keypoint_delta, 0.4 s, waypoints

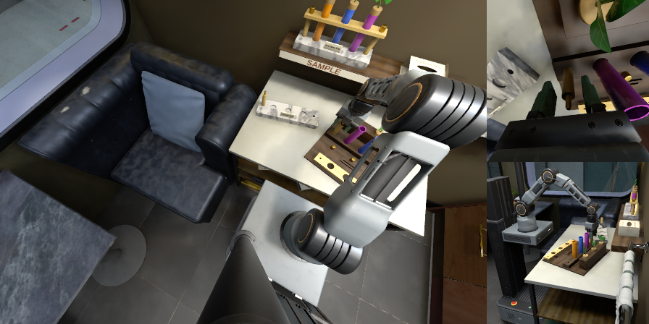R 433 602 414, 0 100 0, 73 0 -69, 44. Base. Camera 701, 0 93 37, 100 0 0

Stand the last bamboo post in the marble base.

R500502500521500481479500521
